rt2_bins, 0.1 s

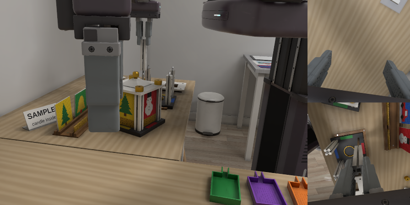R 332 -111 220, 0 -1 -100, 97 -25 0, 17. L 398 504 216, 0 0 -100, 0 100 0, 94. Base. Camera 372 799 314, -8 -94 -32, -100 8 3

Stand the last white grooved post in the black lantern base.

0 128 128 123 128 128 128 254 128 128 128 128 128 128 0 128 128 128
